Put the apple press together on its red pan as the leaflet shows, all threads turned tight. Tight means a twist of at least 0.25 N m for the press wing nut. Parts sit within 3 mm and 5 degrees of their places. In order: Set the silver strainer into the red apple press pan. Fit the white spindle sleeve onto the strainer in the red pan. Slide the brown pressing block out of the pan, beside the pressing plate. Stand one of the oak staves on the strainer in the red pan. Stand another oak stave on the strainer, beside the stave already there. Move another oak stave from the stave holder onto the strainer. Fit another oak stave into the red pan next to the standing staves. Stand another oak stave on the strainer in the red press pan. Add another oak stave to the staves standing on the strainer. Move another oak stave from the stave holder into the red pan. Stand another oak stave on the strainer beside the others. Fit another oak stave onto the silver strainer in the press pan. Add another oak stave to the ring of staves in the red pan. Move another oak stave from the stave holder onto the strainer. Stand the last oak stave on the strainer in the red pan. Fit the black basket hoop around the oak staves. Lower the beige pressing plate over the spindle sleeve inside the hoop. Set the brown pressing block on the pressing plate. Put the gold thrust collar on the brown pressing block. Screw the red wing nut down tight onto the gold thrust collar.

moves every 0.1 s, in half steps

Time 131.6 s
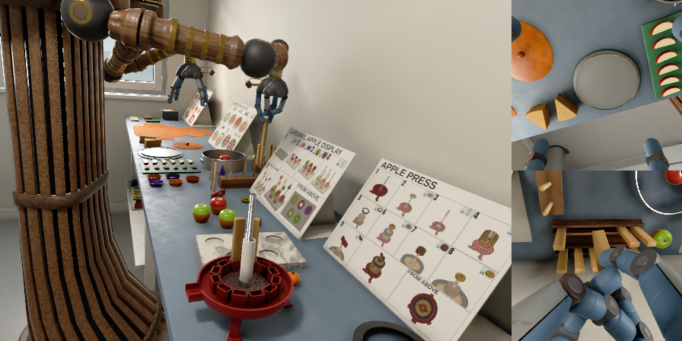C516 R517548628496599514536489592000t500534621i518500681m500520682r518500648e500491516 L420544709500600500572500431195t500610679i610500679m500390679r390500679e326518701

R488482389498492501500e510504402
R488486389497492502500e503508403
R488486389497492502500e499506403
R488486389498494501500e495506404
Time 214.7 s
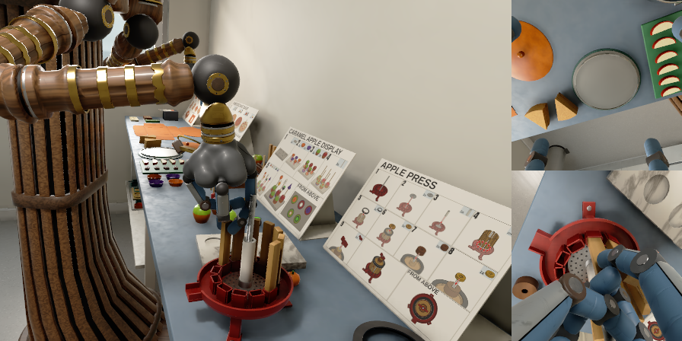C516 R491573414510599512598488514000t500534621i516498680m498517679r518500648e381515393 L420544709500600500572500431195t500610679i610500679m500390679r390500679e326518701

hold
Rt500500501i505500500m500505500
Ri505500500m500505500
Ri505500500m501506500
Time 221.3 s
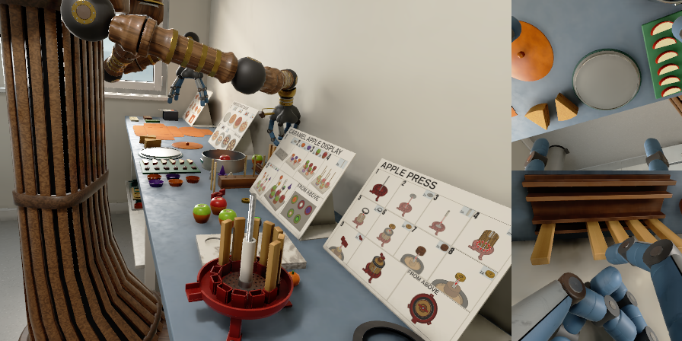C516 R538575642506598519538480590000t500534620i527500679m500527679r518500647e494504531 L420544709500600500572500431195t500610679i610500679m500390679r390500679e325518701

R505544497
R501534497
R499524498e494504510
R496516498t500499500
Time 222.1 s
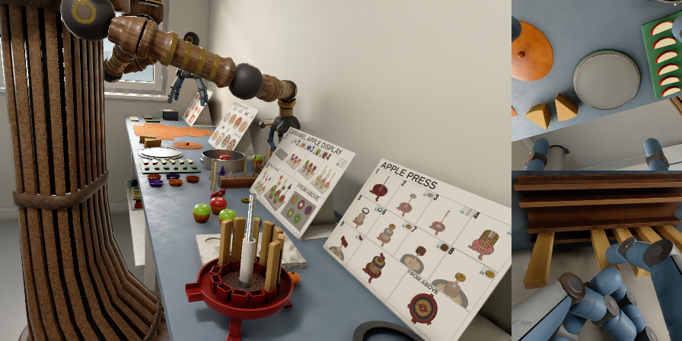C516 R539586642507598520538479590000t500534619i527500679m500527679r518500648e492508532 L420544709500600500572500431195t500610679i610500679m500390679r390500679e325517701

Ri495500500m500495500
hold
Rt500500501i495500500m500495500
Ri495500500m500495500
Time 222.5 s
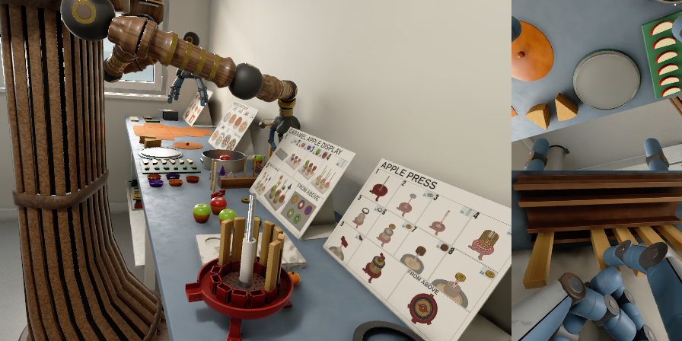C516 R539586642507598520538479590000t500534621i523500679m500523679r518500648e492508532 L420544709500600500572500431195t500610679i610500679m500390679r390500679e325517701

Rt500500499i495500500m500495500
Ri495500500m500495500
Ri495501499m501495499
Ri495502499m502495499
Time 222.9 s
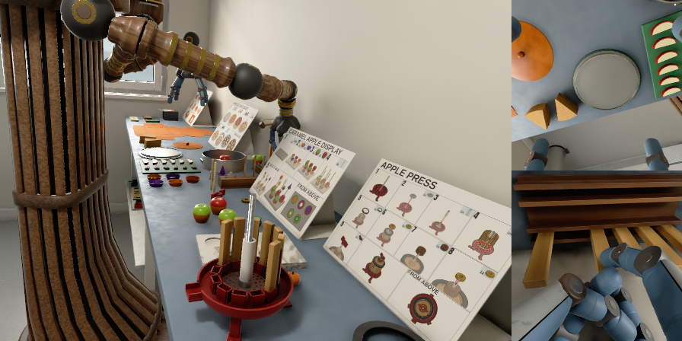C516 R539586642507598520538479590000t500534619i520499680m499519680r518500648e492508532 L420544709500600500572500431195t500610679i610500679m500390679r390500679e325517701

Rt500500501i495503499m503495499
Rt500500502i495504499m504495499
Ri494505498m505494498
Ri492505497m506492497
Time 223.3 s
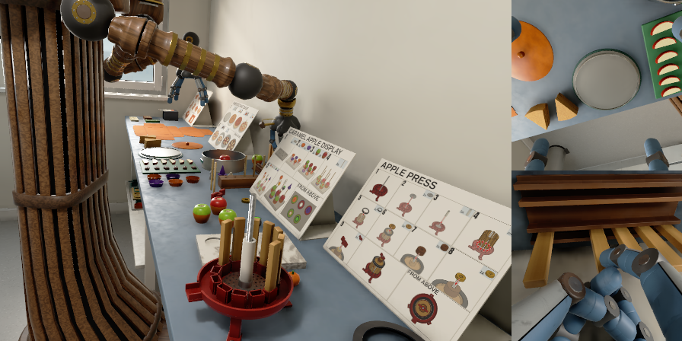C516 R539586642507598520538479590000t500534620i519500681m499519681r518500647e492508532 L420544709500600500572500431195t500610679i610500679m500390679r390500679e325517701

hold
R498498497
R498486497
R496470498
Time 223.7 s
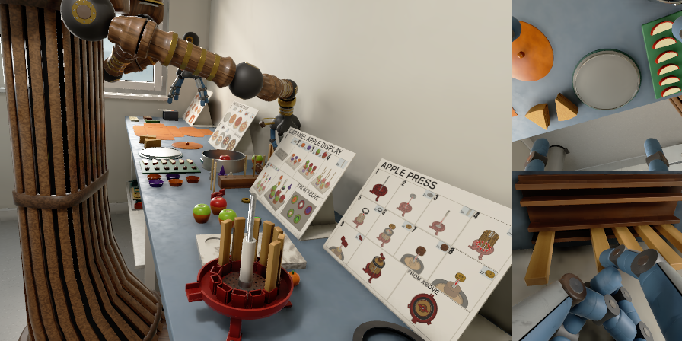C516 R539585642507598520538479590000t500534621i518500681m499519682r518500648e492508532 L420544709500600500572500431195t500610679i610500679m500390679r390500679e325518701

R495444499
R493420495
R490402492e516452495
R487398489e516448491
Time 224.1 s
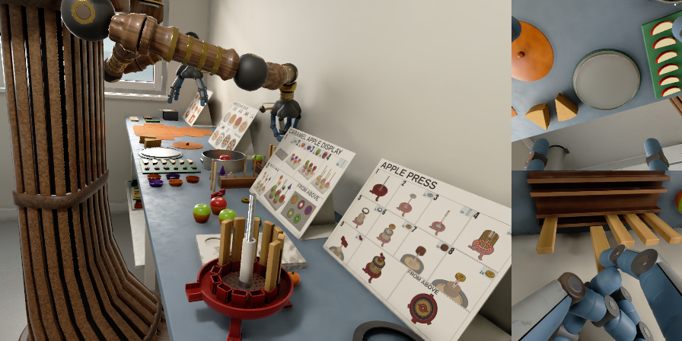C516 R538566641507598520538479590000t500534620i518500681m499519682r518500647e495501529 L420544709500600500572500431195t500610679i610500679m500390679r390500679e325518701

R479400475e517458481
R470410457498502501500e516468460
R463430436498504501500e517478439
R457450419499506503500e516492424
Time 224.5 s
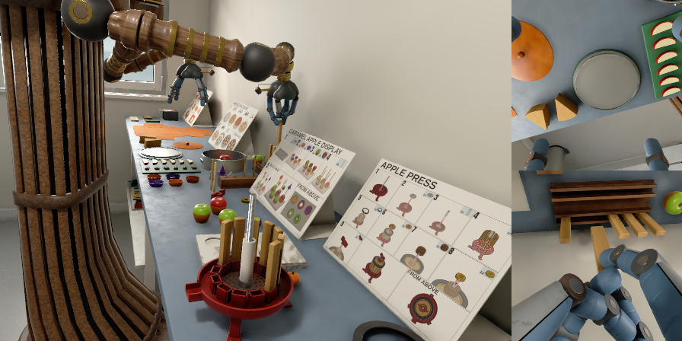C516 R531549630508598520540479589000t500534621i518500681m499519682r518500648e499493518 L420544709500600500572500431195t500610679i610500679m500390679r390500679e325518701

R453466407498506504500e512500417
R452474403498506504500
R456480401498506504500
R459482401498508504500e498510413
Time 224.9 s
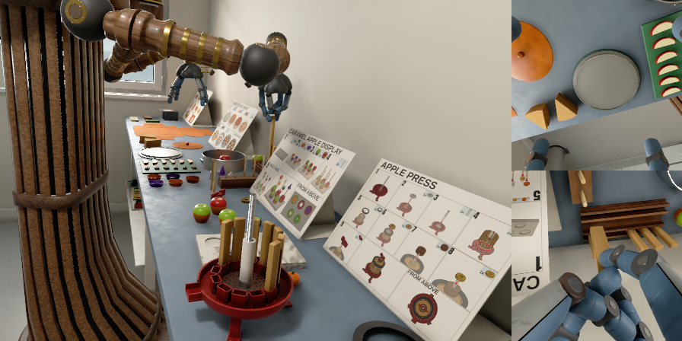C516 R522544610509598519545479587000t500534620i518500681m499519682r518500647e501495497 L420544709500600500572500431195t500610679i610500679m500390679r390500679e325518701

R462484399499508505500e494506415
R467486396499506505500e490508411
R471488394498506504500e486508413
R472492393498506504500e481510412
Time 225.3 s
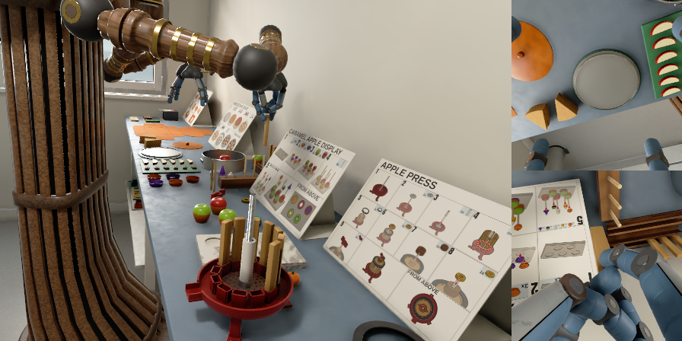C516 R515541587508598518550480584000t500534621i518500681m499519682r518500648e499497476 L420544709501600500572500431195t500610679i610500679m500390679r390500679e325518701

R476492391498506504500e475510410
R479494392498508504500e471510410
R481496393498508504500e467512415
R483496392498506504500e461510414
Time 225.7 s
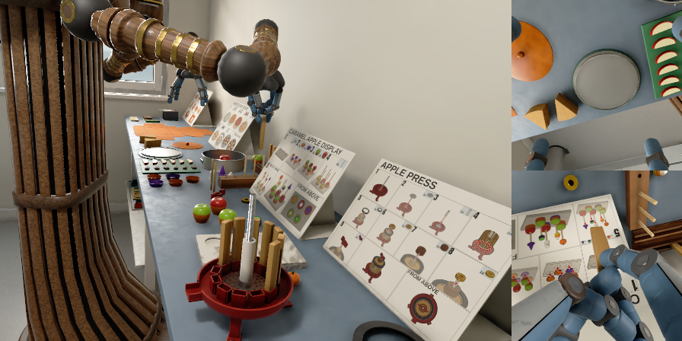C516 R511539564508598517554481582000t500534621i518500681m499519682r518500648e492500456 L420544709501600500572500431195t500610679i610500679m500390679r390500679e325518701

R482496390498506504500e456508412
R483496392498506504500e451504413
R483496392498506504500e447470401
R483496392498508504500e442466404
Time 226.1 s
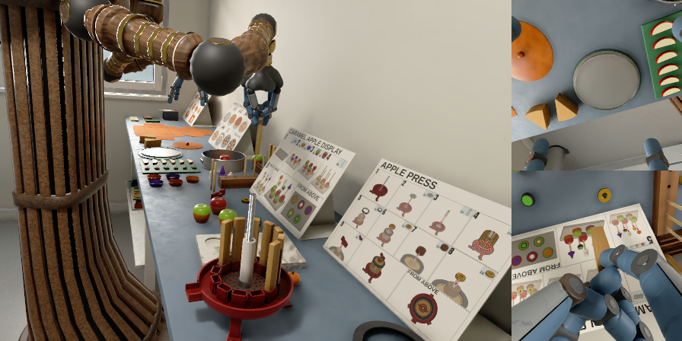C516 R508539541508598516558483579000t500534621i518500681m499519682r518500648e481498434 L420544709501600500572500431195t500610679i610500679m500390679r390500679e325518701

R483496392499508503500e432488412
R483496392500506504500e426502418
R482496390499506503500
R483494392498508504500
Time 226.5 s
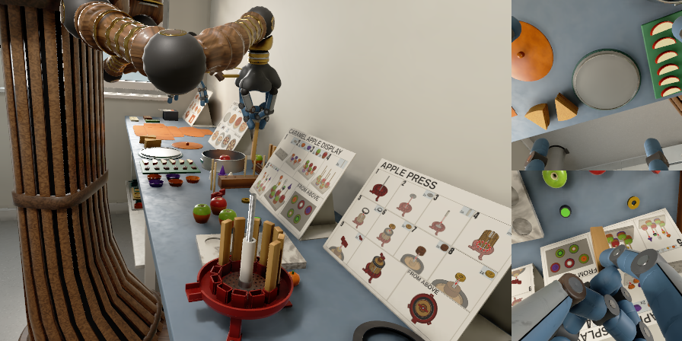C516 R504538517507598516563483576000t500534621i518500681m499519682r518500648e464498415 L420544709501600500572500431195t500610679i610500679m500390679r390500679e326518701

R483494392498508504500
R484496393499506503500e413494438
R484496393498506501500e408458433
R481496393498508501500e408454442
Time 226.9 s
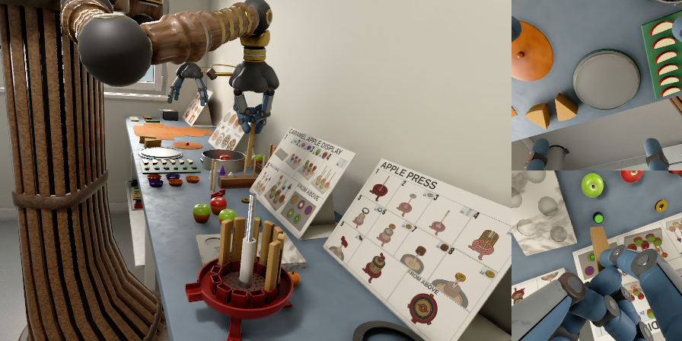C516 R501537494507599515567485573000t500534621i518500681m499519682r518500647e444495401 L420544709500600500572500431195t500610679i610500679m500390679r390500679e326518701

R481494393499508503500e408486454
R484494393499506503500e412500464
R484496393499506503500e413502470
R482496394499508503500e416500475
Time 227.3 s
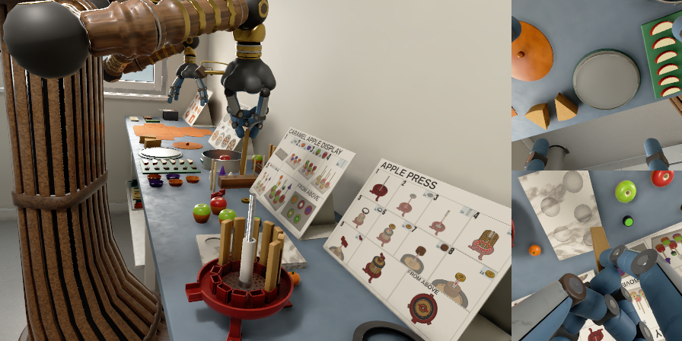C516 R497536470505599515571485569000t500534621i518500681m499519682r518500648e423494392 L420544709500600500572500431195t500610679i610500679m500390679r390500679e326518701

R482494394497508502500e423498480
R482494394497506502500e425498483
R485496395498506501500e427496487
R485496395498508501500e434494490
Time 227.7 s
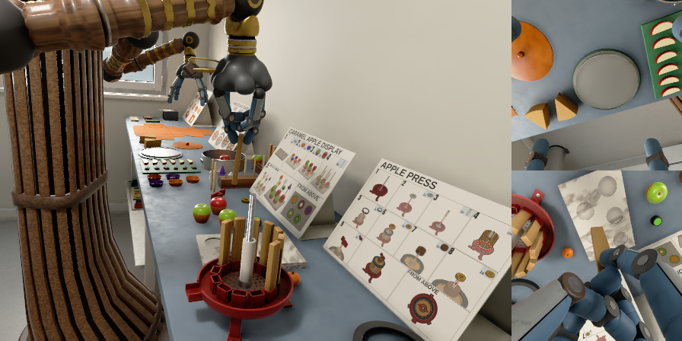C516 R495535450505599515574486566000t500534620i518500681m499519682r518500647e405494388 L420544709500600500572500431195t500610679i610500679m500390679r390500679e326518701

R482496394497508502500e440494493
R482494394498508501500e444492496
R483494396498506501500
R483496396498506501500
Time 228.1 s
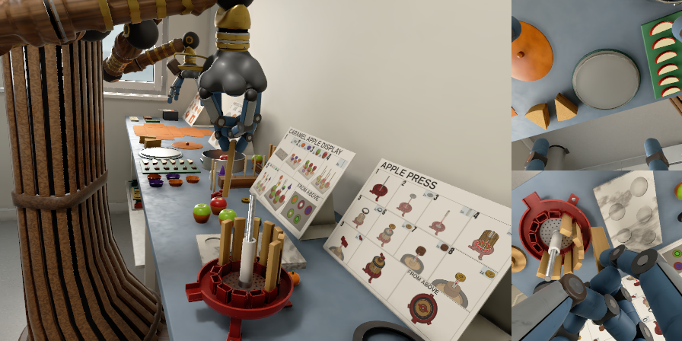C516 R491535427505599514578487562000t500534621i518500681m499519682r518500648e392493387 L420544708500600500572500431195t500610679i610500679m500390679r390500679e326518701

R483500396497508502500e462492499
R483512403497508502500e468494500
R489546437e477518504
R496580473e484542509
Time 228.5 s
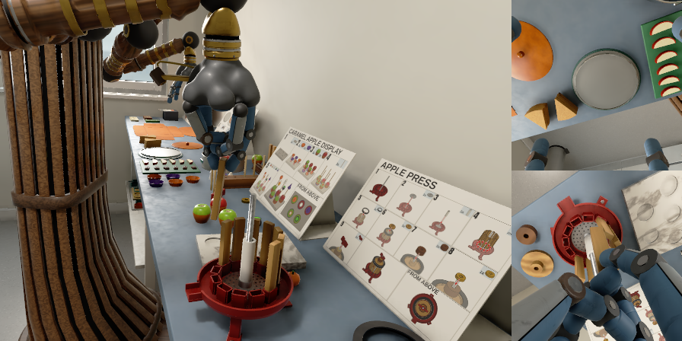C516 R488539407504599514581489558000t500534621i518500681m499519682r518500648e385495387 L420544708501600500572500431195t500610679i610500679m500390679r390500679e326518701

R500598496e488554512
R498598501e489552513
R499582503e491544512
R499556503e496530509
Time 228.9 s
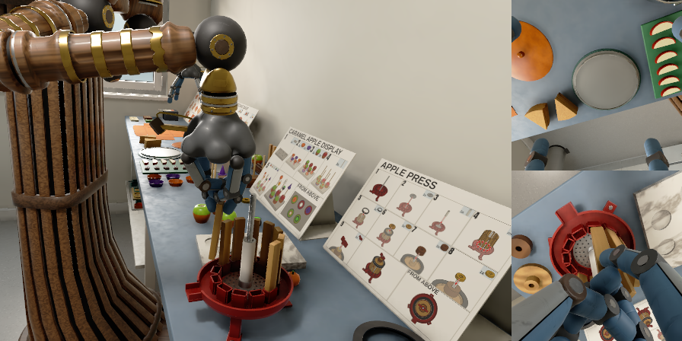C516 R488560406504599513580489558000t500534621i518500681m499519682r518500648e383506390 L420544708500600500572500431195t500610679i610500679m500390679r390500679e326518701

R497528502
R497508502
hold
hold
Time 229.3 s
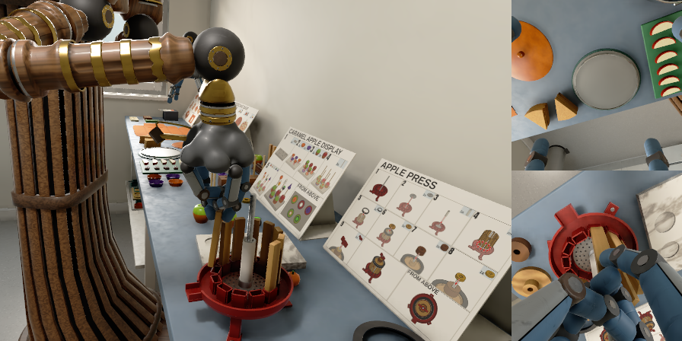C516 R488564406504599513580489558000t500534621i518500681m499519682r518500648e382508390 L420544708500600500572500431195t500610679i610500679m500390679r390500679e326518701

R498498501498504497500
R498498501498508492500
R497500502497508490500
R495500503497506490500
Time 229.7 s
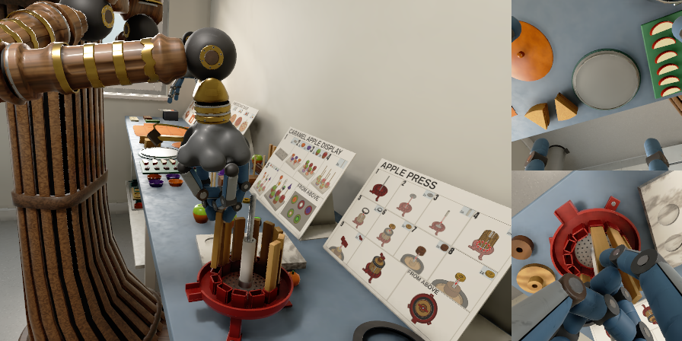C516 R488564406510599510583486554000t500534621i518500681m499519682r518500648e379510391 L420544708500600500572500431195t500610679i610500679m500390679r390500679e326518701

R498500504499504494500
R498498501
hold
hold
hold
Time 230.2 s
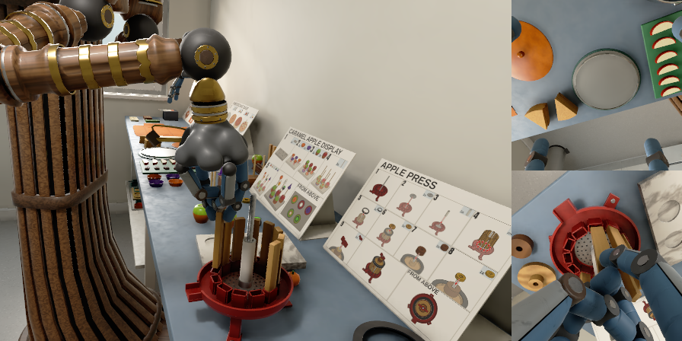C516 R488564406512599510583485554000t500534621i518500681m499519682r518500648e377511392 L420544708500600500572500431195t500610679i610500679m500390679r390500679e326518701

hold
hold
R497500499
hold
hold
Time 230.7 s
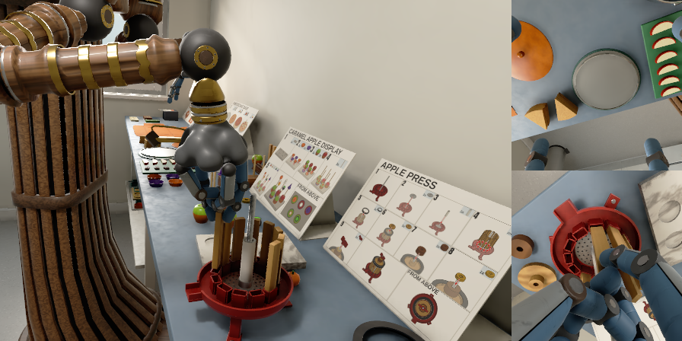C516 R488564406512599510583485554000t500534621i518500681m499519682r518500648e377511392 L420544708500600500572500431195t500610679i610500679m500390679r390500679e326518701

hold
R498504501
R498510501498500501500
R498514501
R498514504
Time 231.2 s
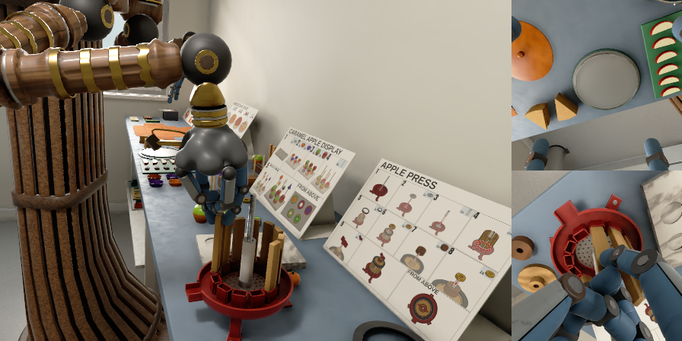C516 R488566406511599509583485554000t500534621i518500681m499519682r518500648e378512392 L420544708500600500572500431195t500610679i610500679m500390679r390500679e326518701

R498508501
R498502501
hold
hold
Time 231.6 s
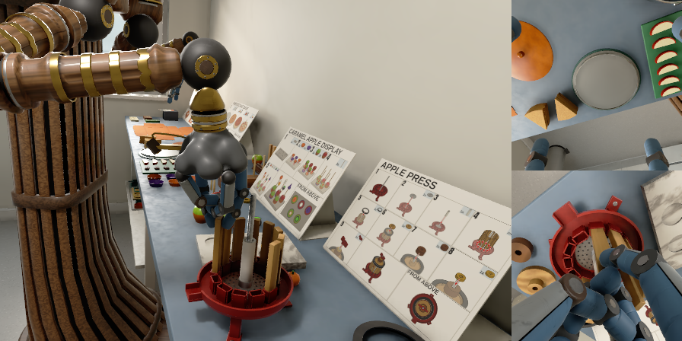C516 R488568406511599509583485554000t500534621i518500681m500519682r518500648e377513392 L420544708500600500572500431195t500610679i610500679m500390679r390500679e326518701

R498508501
R498520501
R498524501
R498522501
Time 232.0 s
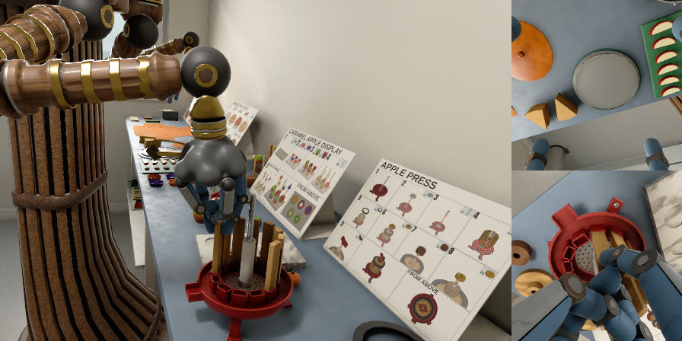C516 R488571406511599509583485554000t500534621i518500681m500519682r518500648e377515393 L420544708500600500572500431195t500610679i610500679m500390679r390500679e326518701

R498512501
hold
hold
Ri505500500m500504500
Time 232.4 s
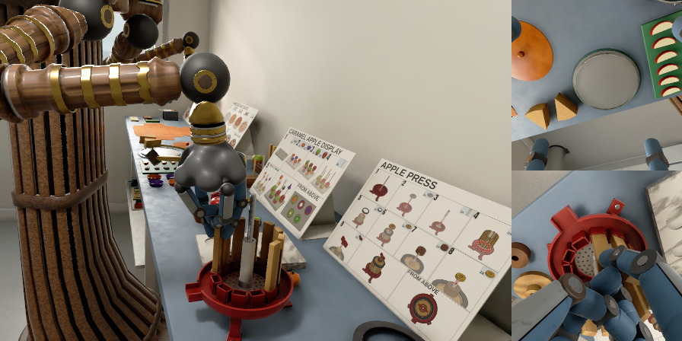C516 R488573406511599509583485554000t500534621i518500681m500520682r518500648e377516394 L420544709500600500572500431195t500610679i610500679m500390679r390500679e326518701

Rt500500499m500505500
Ri505500500m500505500
Ri506500501m500504501
Rt500499501i504500500m500502500
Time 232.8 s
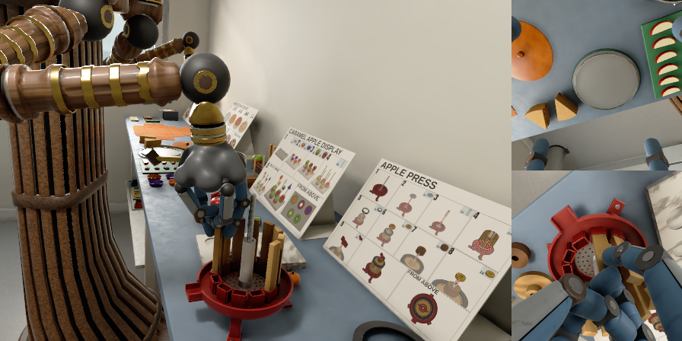C516 R488573406511599509583485554000t500535619i523500681m499524682r518500648e377516394 L420544708500600500572500431195t500610679i610500679m500390679r390500679e326518701

Ri505500500m500503500
Rt500500502m500505500
Ri503500500
Ri501500498m501503499
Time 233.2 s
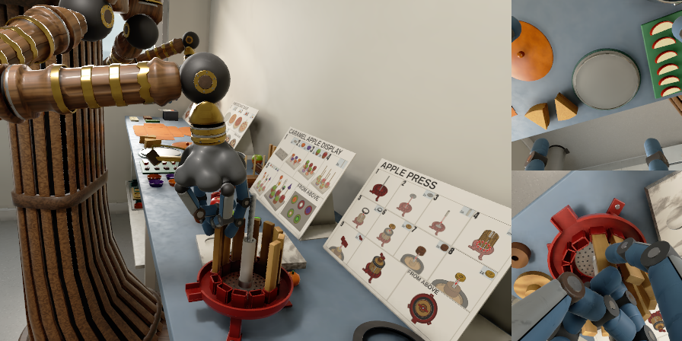C516 R488573406511599509583485554000t500534621i528500681m499529682r518500647e377516394 L420544708500600500572500431195t500610679i610500679m500390679r390500679e326518701

hold
Rt500499499i499500498m500499498
Rm500498498
hold
R500484500e501486495
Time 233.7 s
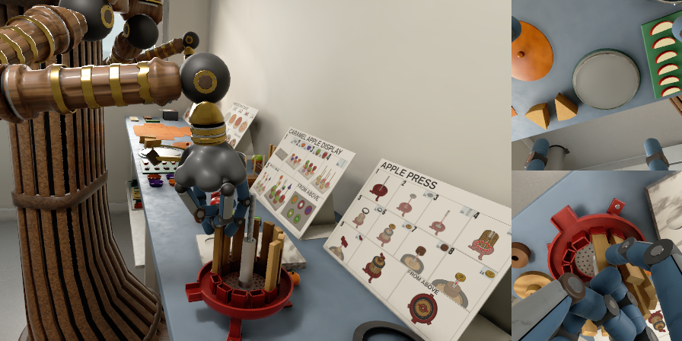C516 R488573406511599509583485554000t500534619i527500679m500527679r518500648e377516394 L420544708500600500572500431195t500610679i610500679m500390679r390500679e326518701

R499466503t500500501e502478492
R500450523500498500500t500500502e506476490
R503444549500496500500e515478489
R506462578500494500500e525494495
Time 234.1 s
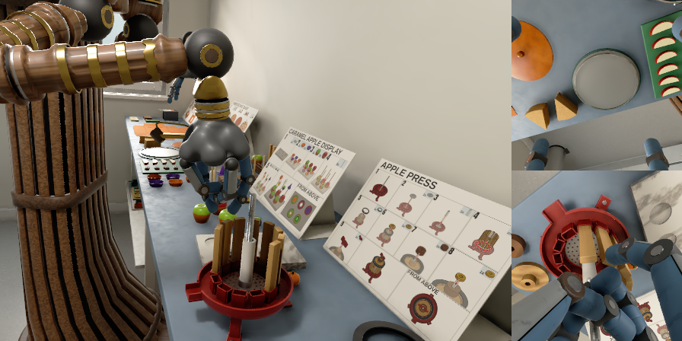C516 R489562413512599509582485555000t500534621i527500679m500527679r518500647e379511392 L420544708500600500572500431195t500610679i610500679m500390679r390500679e326518701

R509486599502494499500t500500501e532506500
R512498609502492499500t500500499e539510500
R510500608502492499500
R510500608503492501500
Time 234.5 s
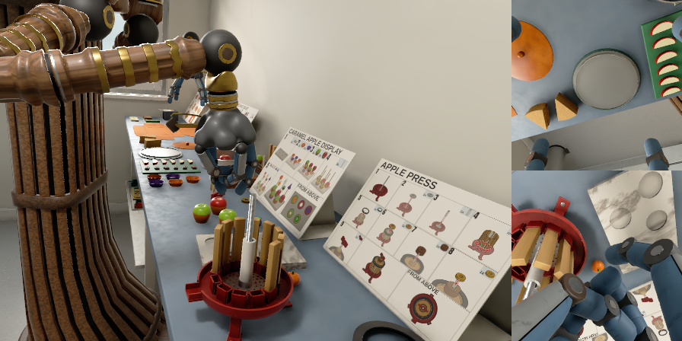C516 R491562434512599510579485559000t500534620i527500679m500527679r518500648e387513392 L420544709500600500572500431195t500610679i610500679m500390679r390500679e326518701

R510498608503492501500t500500501
R510498608502492499500e567510507
R510498608502492499500t500500502e570508508
R510498608502492499500e577510513
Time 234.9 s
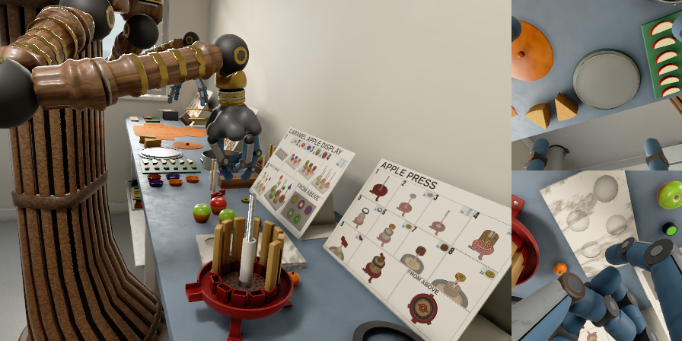C516 R494561461511599511575484564000t500534621i527500679m500527679r518500647e402515393 L420544709500600500572500431195t500610679i610500679m500390679r390500679e326518701

R510500608502492499500e583512519
R510500608502492499500e585514522
R507498607502492499500t500499499e589512529
R509498606502492499500e592510534
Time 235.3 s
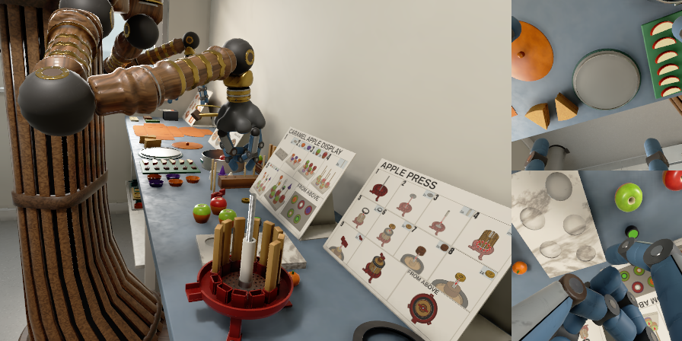C516 R496561485511599512571484568000t500534620i527500679m500527679r518500648e422517398 L420544709500600500572500431195t500610679i610500679m500390679r390500679e326518701

R509498606502494499500e595510539
R509498606502492499500e596510546
R510498608502492499500t500500501e596508553
R510498608502492499500t500500502e594504558
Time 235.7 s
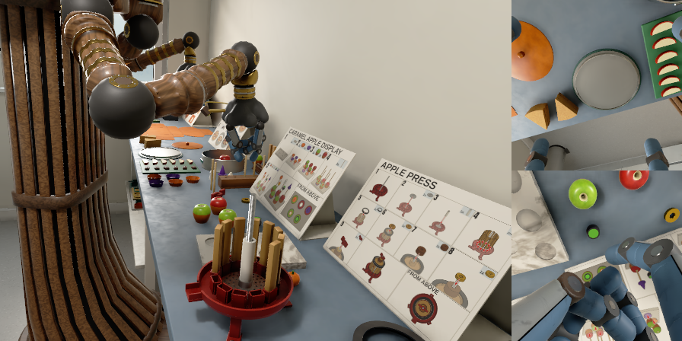C516 R499561509510599512567484572000t500534620i527500679m500527679r518500647e444519409 L420544709500600500572500431195t500610679i610500679m500390679r390500679e326518701

R509498606503492498500
R509498606503492498500t500500502
R509498606502492499500
R508498604502492499500t500500499
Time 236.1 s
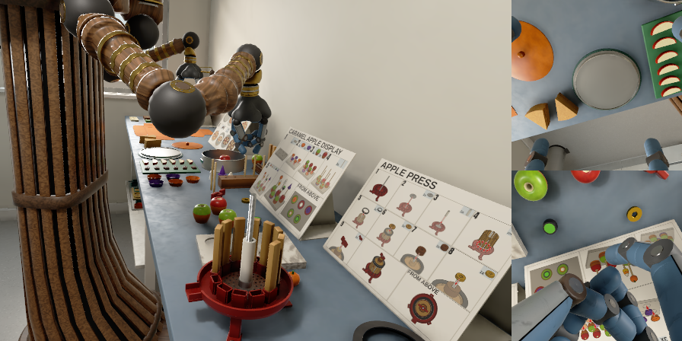C516 R502561533510599514563483576000t500534621i527500679m500527679r518500648e464520425 L420544709500600500572500431195t500610679i610500679m500390679r390500679e326518701

R509500603502492499500e572496580
R510500605503494498500e567492583
R510498605503494498500
R509498603503492498500t500500501
